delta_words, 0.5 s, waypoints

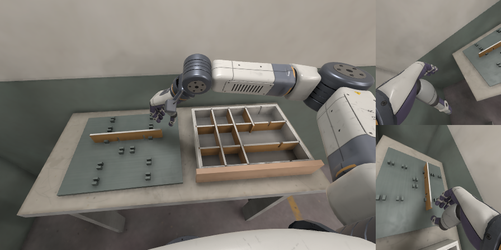R -79 403 362, 0 100 -1, -90 0 43, 31, tips 15 24 124, 21 69 125, 4 70 125, -13 71 122, -28 72 110. L -556 204 139, 0 100 0, 19 0 -98, 96, tips 15 12 123, 21 -106 124, 4 -106 125, -13 -107 122, -28 -104 102. Base. Head -11 50. Camera 1353, 0 76 65, 100 0 0

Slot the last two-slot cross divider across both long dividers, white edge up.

R left 112 down 1 away 4 tipaway 1 cw 35t500500500i500500500m500499500r500500500l500500500 L right 0 tipaway 0 B500500500 E501500
